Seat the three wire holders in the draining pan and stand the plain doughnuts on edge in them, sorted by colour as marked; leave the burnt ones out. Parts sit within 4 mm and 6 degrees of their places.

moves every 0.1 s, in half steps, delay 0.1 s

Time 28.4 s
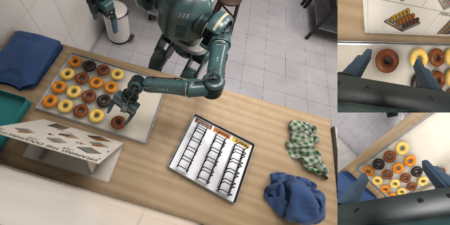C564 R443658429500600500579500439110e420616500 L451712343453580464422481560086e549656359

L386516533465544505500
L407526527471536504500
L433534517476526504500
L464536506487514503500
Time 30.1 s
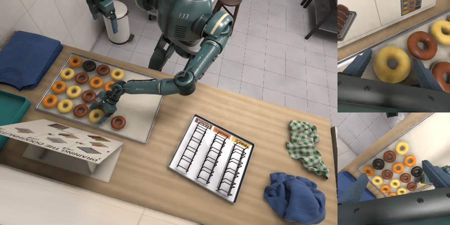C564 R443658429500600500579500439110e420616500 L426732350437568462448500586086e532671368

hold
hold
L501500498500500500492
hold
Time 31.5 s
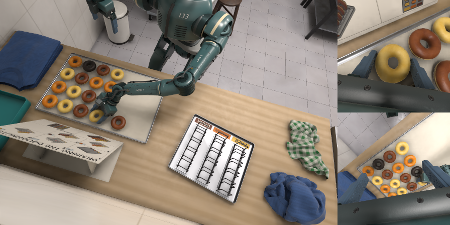C564 R443658429500600500579500439110e420616500 L426734350437568462449500586068e532671368

L500470500
L504444498502498501500
L512426495506494502500
L538422480515482507500
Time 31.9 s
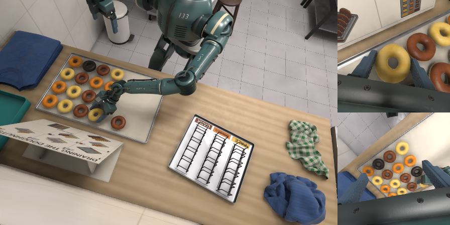C564 R443658429500600500579500439110e420616500 L427725350437568462447499585068e534665365

L568432463523468514500
L591450451531458518500
L603468445536450522500
L608482442538448524500e602504471
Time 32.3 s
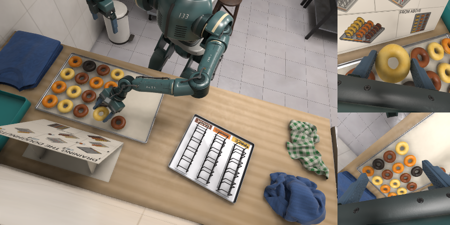C564 R443658429500600500579500439110e420616500 L446711340440568459426473562068e553661357

L610490441538448524500e605506481
L608494442538448524500e598508488
L610496441536446525500
L608494442535446527500
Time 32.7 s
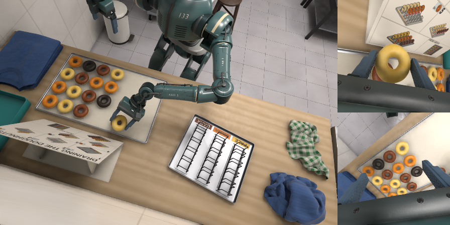C564 R443658429500600500579500439110e420616500 L467709329443569455418449524068e576663355

L609494445533448525500
L609494445533448525500
L608494442532448527500
L607494444532448527500
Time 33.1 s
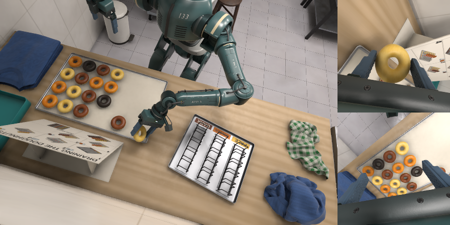C564 R443658429500600500579500439110e420616500 L491707316448570451430432477068e596665358

L607494444531448528500
L607494444530446530500e571494531
L606494445530446530500e561492530
L606492445530448530500e555492531
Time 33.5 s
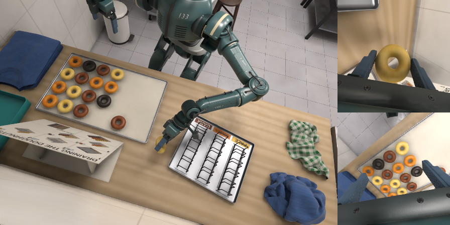C564 R443658429500600500579500439110e420616500 L515706304453571447465430438068e612665365

L607494446530448530500
L606492445527446530500
L606492445526446532500
L605494447526448532500
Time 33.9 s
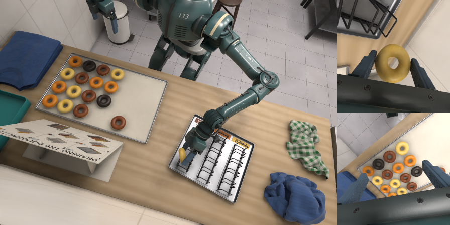C564 R443658429500600500579500439110e420616500 L539704292458572444511443419068e621664371

L607494446526446532500
L606492445524446533500
L603494445524446533500
L605500447523446535500
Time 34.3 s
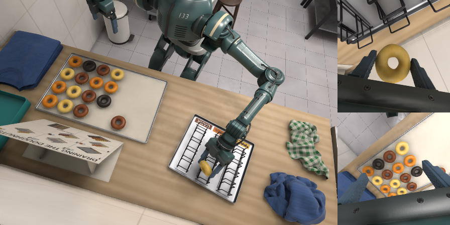C564 R443658429500600500579500439110e420616500 L563703280463572442556467424068e626663375

L602506447521448534500
L589520452518454528500
L570532462513464522500
L542532478507478514500
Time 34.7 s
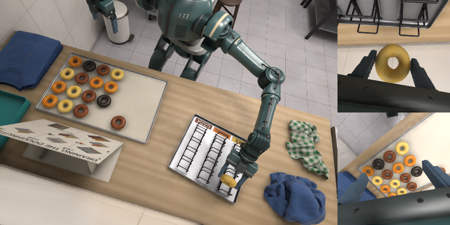C564 R443658429500600500579500439110e420616500 L584706270468573440585495448068e625664374

L518528491503490505500
L505516497
hold
hold
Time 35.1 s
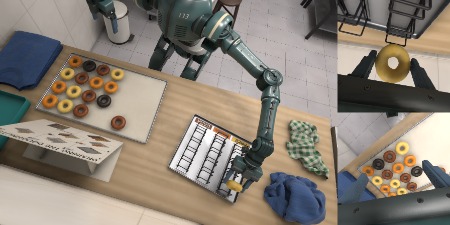C564 R443658429500600500579500439110e420616500 L588711268469573440589500454068e624665373

hold
L498510496
L498522493500498500500
L496536492
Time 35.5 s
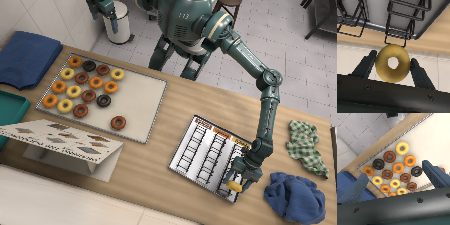C564 R443658429500600500579500439110e420616500 L588713267469573439589500454068e623666373

L495546493e488504490
L498548496
L500540497
L503536500
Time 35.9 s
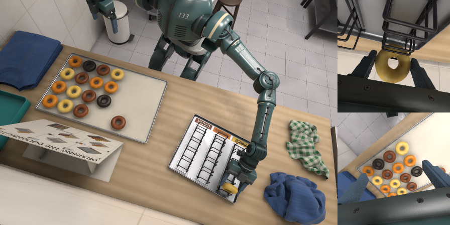C564 R443658429500600500579500439110e420616500 L587723266469573439589499454068e621667371

L500526500502500501518
L499514502
L500504500500500500500
L500500500
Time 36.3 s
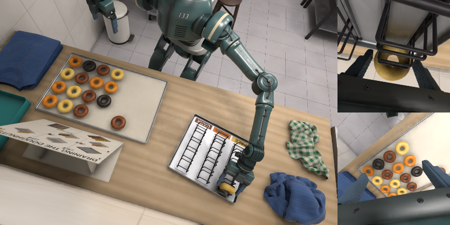C564 R443658429500600500579500439110e420616500 L587727266469574440589500454086e620668370

hold
hold
hold
L500486500
L500468500
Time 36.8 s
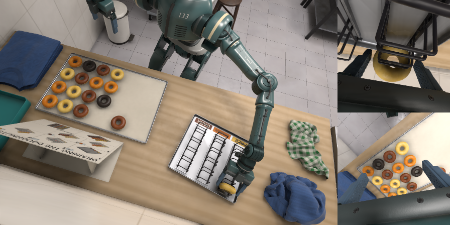C564 R443658429500600500579500439110e420616500 L587726266469574440589500454086e620668371

L500442500
L499422502
L492420509498504496500
L481432523496512492500
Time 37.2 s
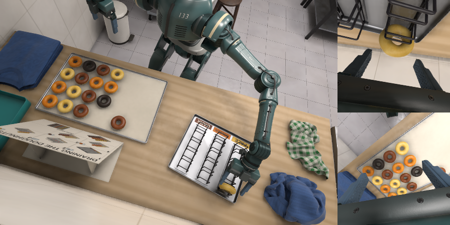C564 R443658429500600500579500439110e420616500 L586710267469574440588499453086e623665372

L457450548490526484500
L434468570484538476500
L422484584480546471500
L414496590480550468500
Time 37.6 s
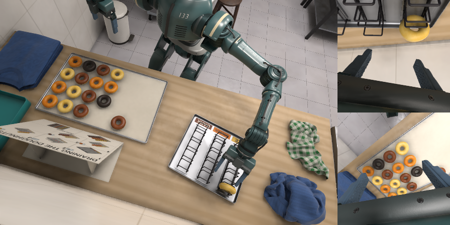C564 R443658429500600500579500439110e420616500 L574702280466573440572479434086e630662379

L412504593480550468500
L412510593480550468500
L415510593479550469500
L412510593479552469500
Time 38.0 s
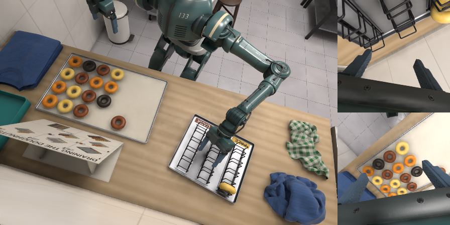C564 R443658429500600500579500439110e420616500 L554703300462572442535453419086e632661382

L412510593478550471500
L412508593476550469500
L416508591476550469500
L414508590476550472500
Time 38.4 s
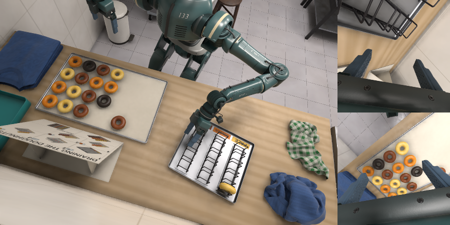C564 R443658429500600500579500439110e420616500 L535705321457571445490435424086e629663378

L413508592475548471500e455508457
L413508592475548471500e442504451
L413504592473550473500
L413508592473550473500
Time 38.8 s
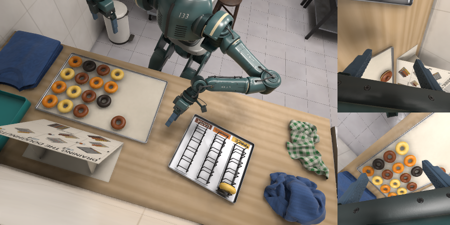C564 R443658429500600500579500439110e420616500 L516706341452570448450429450086e617665368

L413508592472548471500
L413508592472548471500
L412506593472548474500
L413506592471548476500e368500471
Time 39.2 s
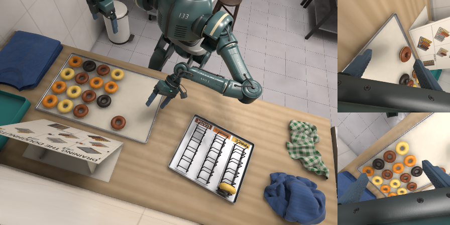C564 R443658429500600500579500439110e420616500 L496708361449570451424436489086e593668357

L413508592469548474500e359490481
L412508593469548474500e356488494
L413506594471548476500e359484510
L413506594470548477500
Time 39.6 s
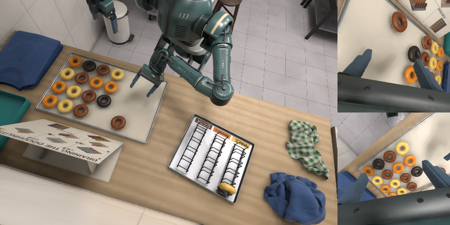C564 R443658429500600500579500439110e420616500 L476709382445570454417455532086e561665356

L413508594468548476500
L413510594467548477500
L413514594468548479500
L418520588470544480500
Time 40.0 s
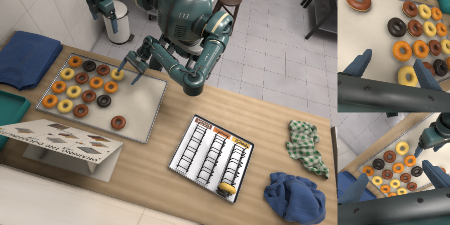C564 R443658429500600500579500439110e420616500 L457712402441569457429482569086e533661366

L433528574474536484500
L451536555482528487500
L474538531492516494500
L492532509498506499500
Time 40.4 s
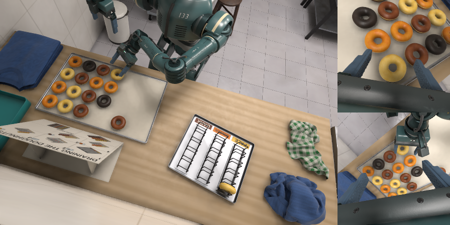C564 R443658429500600500579500439110e420616500 L446719415440569459445500583086e519661377

L498518499
L500506500
hold
hold
L497510500500502500500
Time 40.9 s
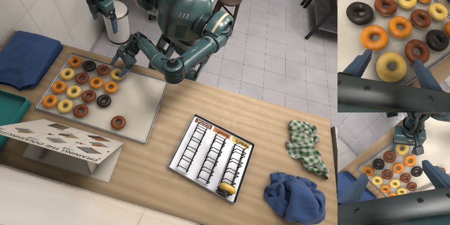C564 R443658429500600500579500439110e420616500 L445721415439568460445500584086e519663377

L495524503500504500500
L495538503500506500500
L496546502
L497542500
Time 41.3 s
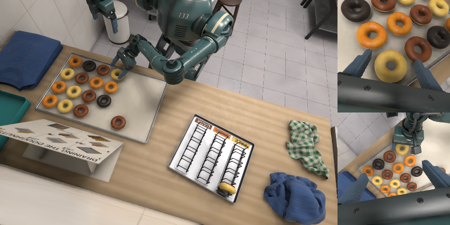C564 R443658429500600500579500439110e420616500 L445728415438568462448500585086e519667378

L500532500500500500484
L500516500
L500506500
hold
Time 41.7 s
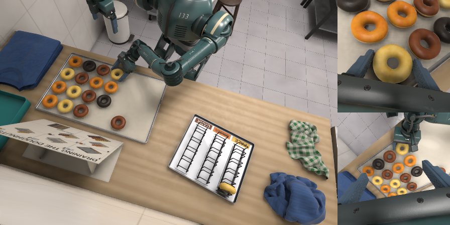C564 R443658429500600500579500439110e420616500 L444733415438568462448500585074e518670378

hold
hold
hold
hold
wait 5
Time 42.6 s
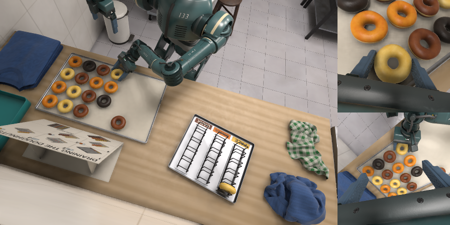C564 R443658429500600500579500439110e420616500 L444733415438568462448500585070e519670378

L500486500
L501466498
L502436494502498501500
L504410485503496503500
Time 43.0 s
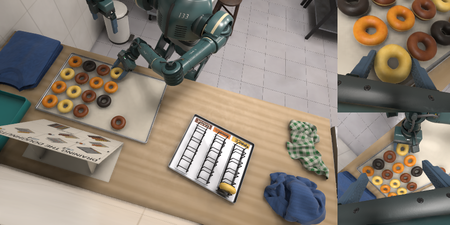C564 R443658429500600500579500439110e420616500 L445726415438568462447500585070e520665377

L516396459509488505500
L528398429515478510500
L537408406520472514500
L543420395523468514500e596468445
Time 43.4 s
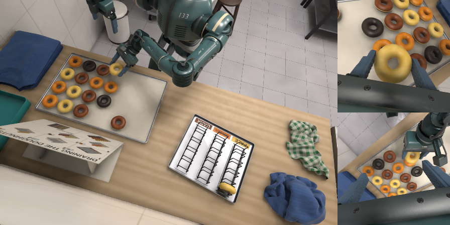C564 R443658429500600500579500439110e420616500 L450704401439568460436487576070e533655366

L553428399524466515500
L567428405526462516500
L582430417527460517500
L593430432527462517500
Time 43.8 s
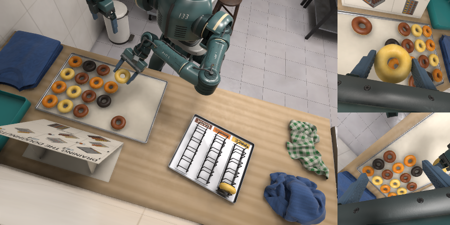C564 R443658429500600500579500439110e420616500 L465688380442569457421465551070e557651357

L603430445524462518500
L610432456524460518500
L612434466524462518500e614484507
L613434474523464516500e612484516
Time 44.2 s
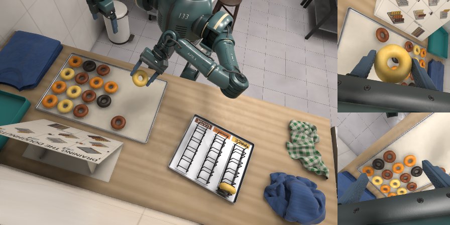C564 R443658429500600500579500439110e420616500 L489673370444569454418446519070e582649356

L605442481521466515500e601490522
L590454486518472513500
L563468493512480507500
L538480495506488505500
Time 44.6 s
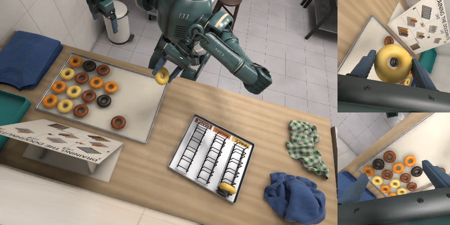C564 R443658429500600500579500439110e420616500 L509662367447570452422437494070e601648361

L515492497503494503500
L503498500
hold
L500500500
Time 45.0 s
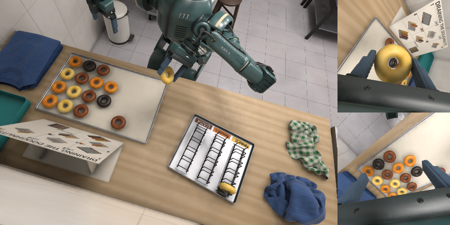C564 R443658429500600500579500439110e420616500 L511661367448570452423436491070e603648362

hold
B503496500
B508489500
B513482499
B518476499
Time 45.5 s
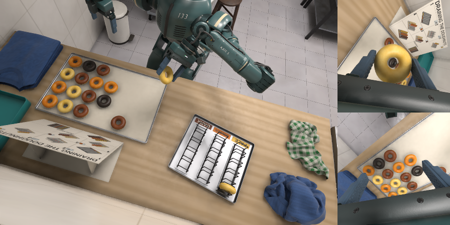C564 R440658429500600500579500439110e415616500 L508661367447570452424436491070e598648362

B522472499
B524469499
B524468499
B523468499
